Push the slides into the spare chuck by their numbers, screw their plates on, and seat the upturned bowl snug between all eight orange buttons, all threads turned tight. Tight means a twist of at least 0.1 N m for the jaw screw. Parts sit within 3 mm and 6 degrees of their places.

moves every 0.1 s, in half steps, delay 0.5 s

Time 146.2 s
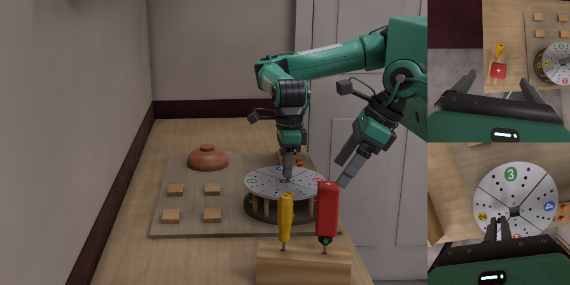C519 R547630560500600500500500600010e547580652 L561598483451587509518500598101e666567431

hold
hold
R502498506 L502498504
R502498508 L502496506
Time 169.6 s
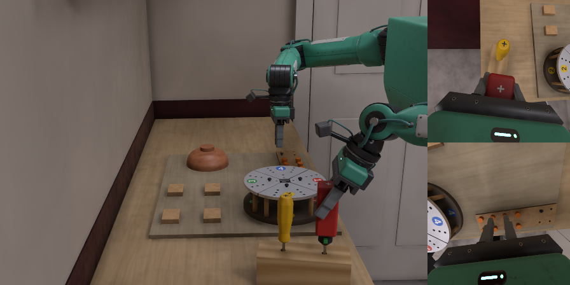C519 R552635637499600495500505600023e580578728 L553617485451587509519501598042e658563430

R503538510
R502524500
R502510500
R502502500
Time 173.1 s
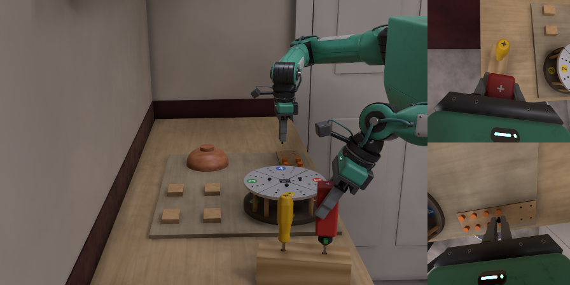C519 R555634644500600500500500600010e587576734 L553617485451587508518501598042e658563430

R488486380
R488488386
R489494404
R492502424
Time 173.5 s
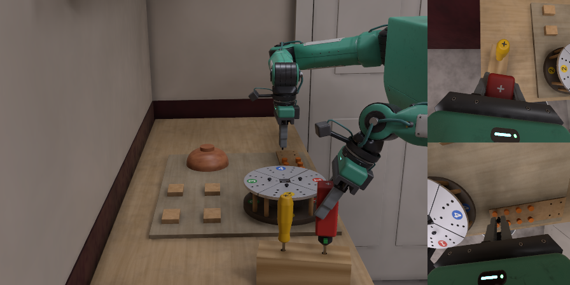C519 R552629616500600501500499600010e565578711 L553617485451587509519501598042e658563430

R496510454
R499516480
R500514496
R500508502
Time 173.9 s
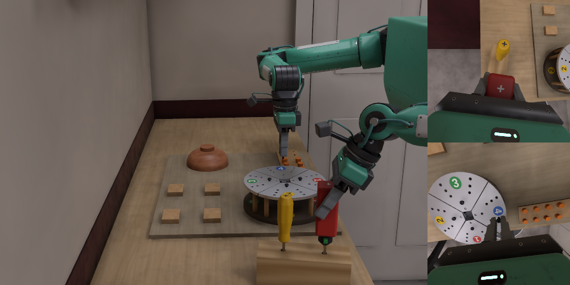C519 R549627589500600501500499600010e552578685 L553617484451587509518500598042e658563430

hold
R502500502
hold
hold
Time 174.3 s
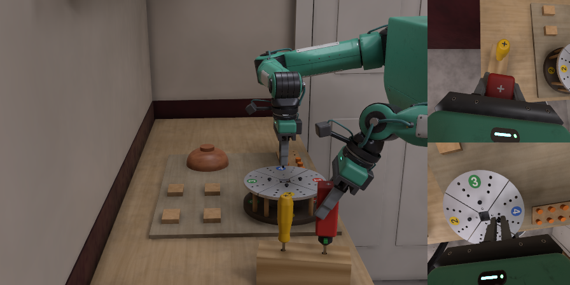C519 R548630580500600500500500600010e549580673 L553617485451587509519501598042e658563430

hold
hold
R502498504
hold
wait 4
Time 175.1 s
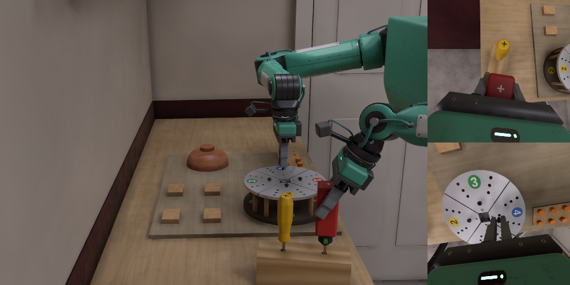C519 R548630580500600500500500600010e549580673 L553617485451587509518501598042e658563430

hold
R504508504
R506520504
R504520502
R502514502
R502512502
R502510502
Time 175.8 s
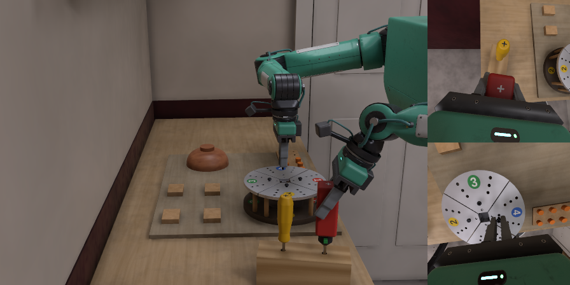C519 R548630580500600500500500600010e549580673 L553617485451587509518501598042e658563430

R502506502
hold
hold
R502498502500500500513
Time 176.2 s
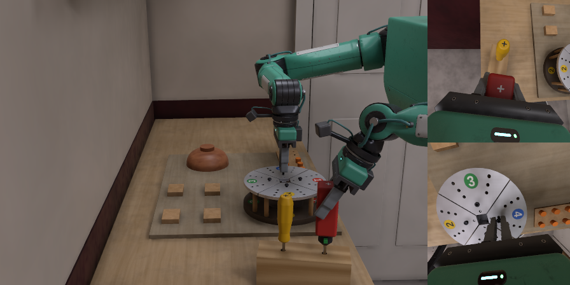C519 R548634580500600500500500600010e549583673 L553617485451587509519501598042e658563430

hold
hold
hold
hold
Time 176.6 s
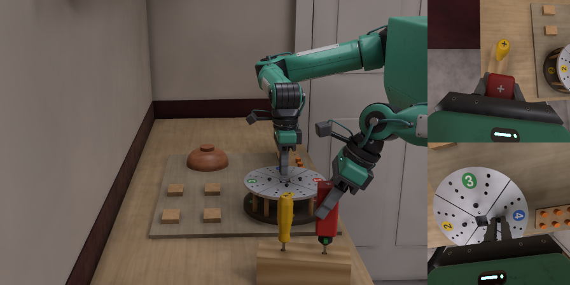C519 R548636580500600500500500600010e550583673 L553617485451587509519501598042e658563430

hold
R502478502500500500508 L502476502
R502460506 L502452502
R509460528 L502420502
R519472555 L502400504
R531488587 L502400506
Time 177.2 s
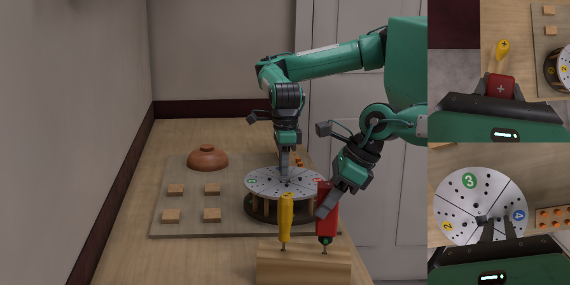C519 R548636580500600500500500600023e550583673 L553617485451587509519501598042e658563430

R538504612 L502416508
R541518624 L501438526
R543524626 L501458550
R543528626 L502472582
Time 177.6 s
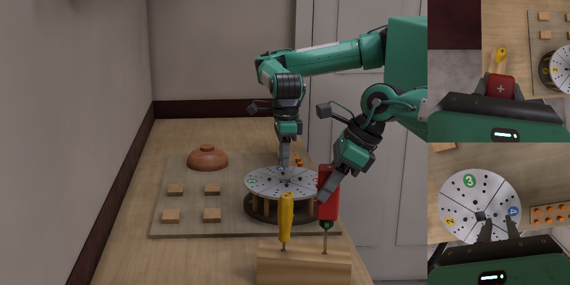C519 R549630583500600500500500600031e549580675 L553608484451587509519500598042e658563430

R541532626 L504482608
R540538622 L502488622e397428521
R538542614 L503490628500500500500e388416532
R529546591 L503490628e380414546
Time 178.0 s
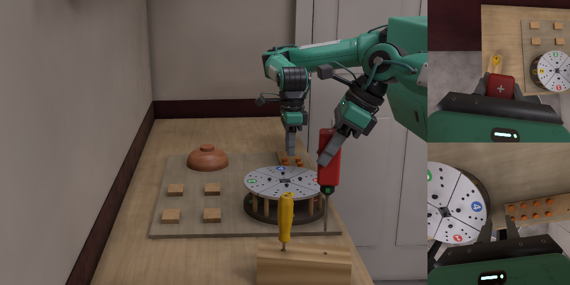C519 R557631608500600500500500600031e557580698 L553589488451587509518500598042e655559430

R521548561 L505492626e375420563
R512548531 L504494624500500500500e374424579
R503546510 L502496624e377430593
R500530500 L500496622e385440602
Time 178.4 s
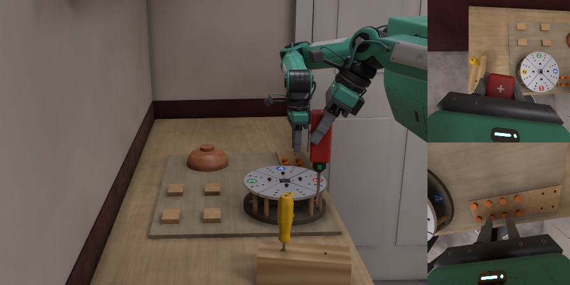C519 R566639635500600500500500600031e577581724 L553586512451587509518500598042e638547432

R502514498 L502498618e397450607
L505500602e417464598
L504506580e438480581
L503510550e459494554
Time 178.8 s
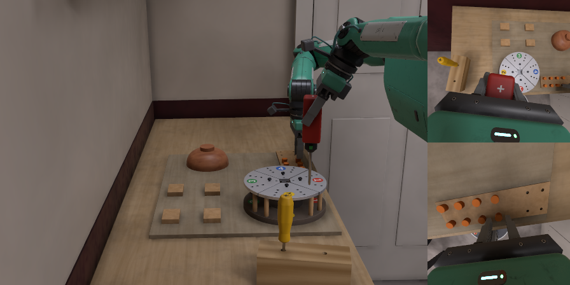C519 R569650647500600500500500600031e591581736 L553585540451587508518501598042e610529445

L501514526e474504531
L502510508e487506513
L502506500e494506502
Le498504500
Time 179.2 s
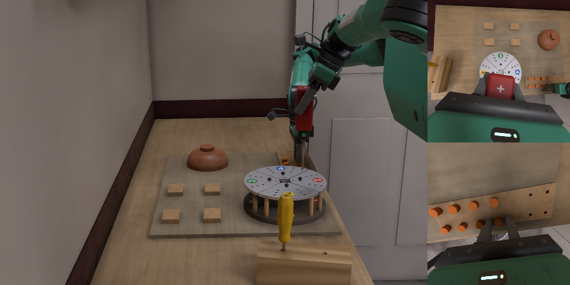C519 R569653647500600500500500600031e591583735 L553586565451587508518501598042e588517468

hold
hold
hold
hold
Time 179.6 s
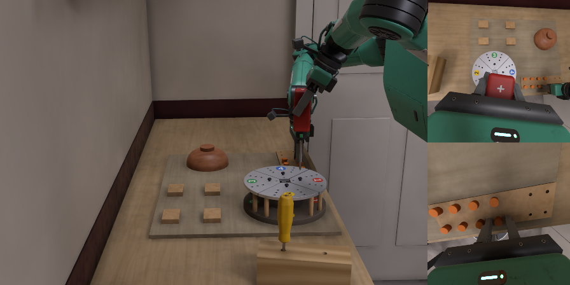C519 R569653647500600500500500600031e591583735 L553589571451587509518501598042e581517477

R502498496 L504498494
hold
hold
hold
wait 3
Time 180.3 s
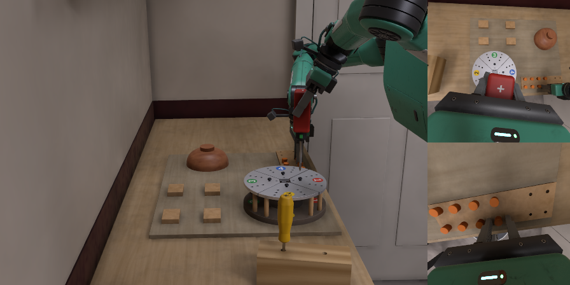C519 R569653647500600500500500600031e591583735 L553589571451587509518501598042e581517476

R502498498500500500469 L504506502
L504516504500500498500
L502516502
L502512500
L504510498
L504510498
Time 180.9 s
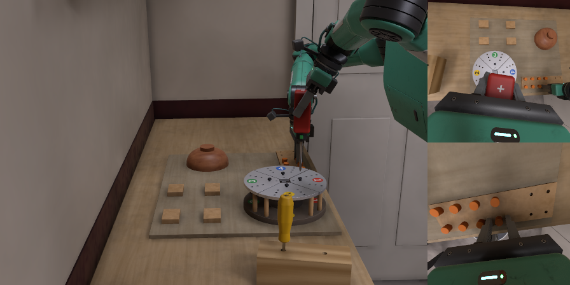C519 R569653646500600500500500600031e591583735 L553590570451587509518501598042e581517476

L504510498
L504508500
L504510498
L502510498
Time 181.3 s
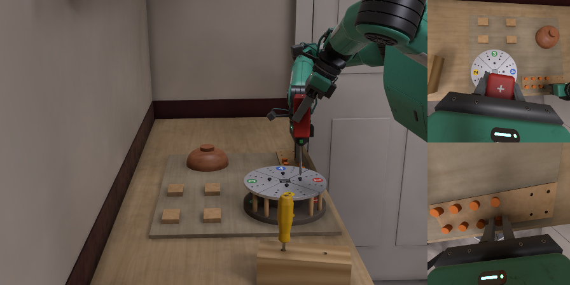C519 R569653646501600500500500600017e591583735 L553593571452587508518500598042e579519477

hold
hold
hold
hold
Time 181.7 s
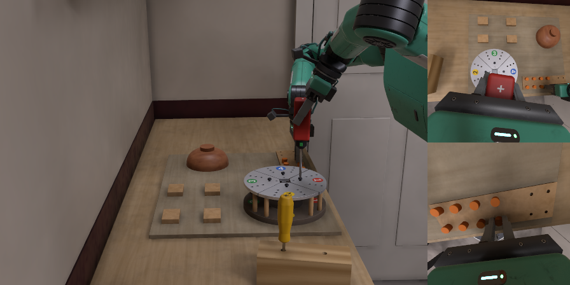C519 R569653646500600500500500600017e591583735 L553595571451587508518501598042e578520478

hold
hold
L502510498
hold
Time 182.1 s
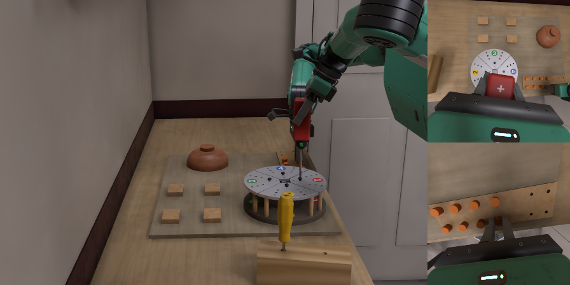C519 R569653646500600500500500600017e590583735 L553595571451587508518501598042e578520478

hold
hold
hold
hold
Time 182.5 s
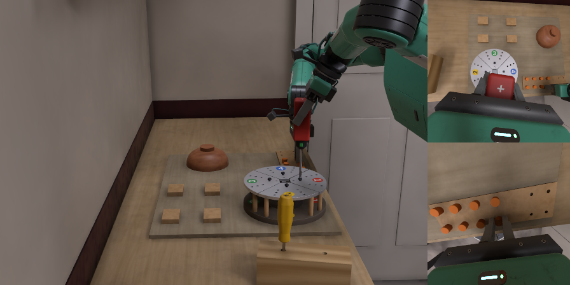C519 R569653646500600500500500600017e590583735 L553595571451587508518501598042e578520478

hold
hold
L504508498
hold
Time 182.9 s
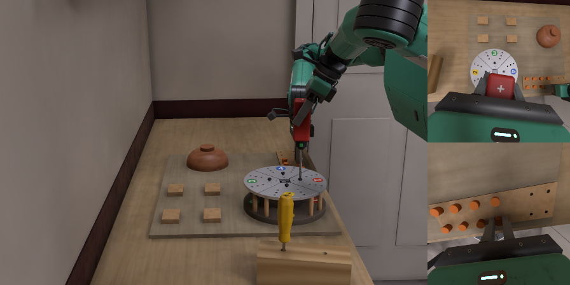C519 R569653646500600500500500600017e590583735 L553595571451587508518501598042e578521478

L502508498
hold
L502508498
hold
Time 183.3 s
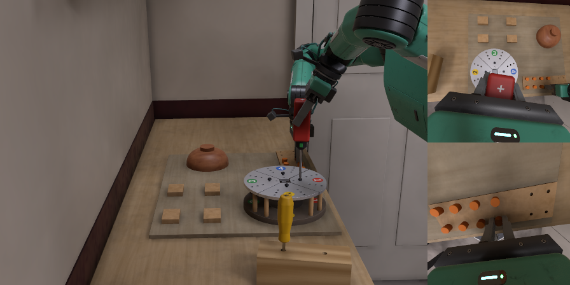C519 R569653646500600500500500600017e590583735 L553596571451587508518501598042e578521478

hold
hold
hold
L502508498
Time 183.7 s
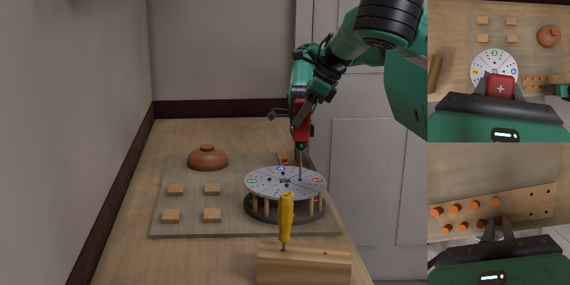C519 R569653646500600500500500600017e590583735 L553596571451587508518501598042e578521477

hold
L504508500
hold
hold
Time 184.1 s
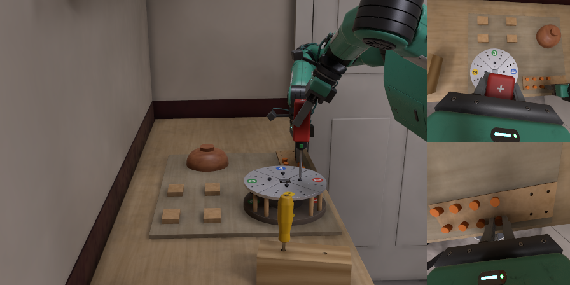C519 R569653646500600500500500600017e590583735 L553596571451587508518500598042e578521477

L502508498
hold
hold
hold
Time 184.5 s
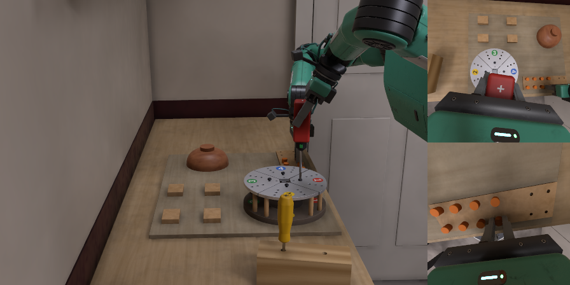C519 R569653646500600500500500600017e590583735 L553596571451587508518501598042e578521478

L502510500
hold
hold
L502504500
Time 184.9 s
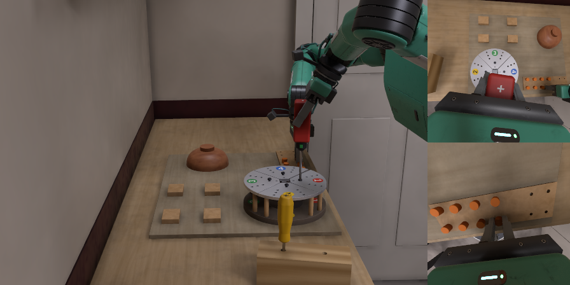C519 R569653646500600500500500600017e590583735 L553596571451587508517501599042e578521478

L502500500
L502498500500498498500e500496502
L504492498500492500500e500490508
L504482498502490500500e504488506
L504472498502490500500
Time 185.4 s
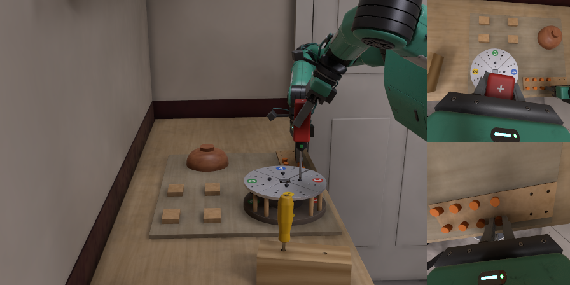C519 R569653646500600500500500600017e590583735 L553596571451587507516501599042e577521478

L504480498500494500500
L502492498
hold
hold
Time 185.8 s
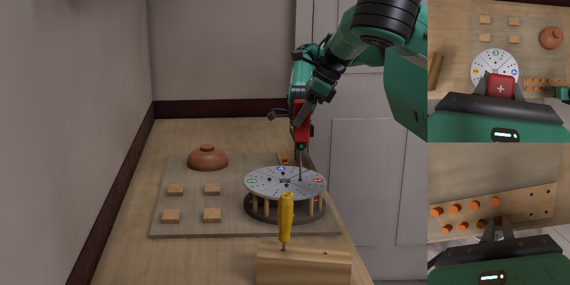C519 R569653646501600500500500600017e590583735 L553596571451587506514501599042e577520479

L500480502500502500500
L493464510500504500500
L472470530500510500500
L454488546500514500500
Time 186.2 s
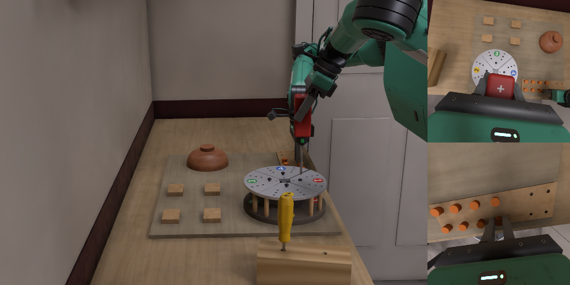C519 R569653646500600500500500600017e591583735 L553593571451587504509500600042e578517480

L458504542500510500500
L473508527500506502500
L491508513e491504513
L500504502e496502504
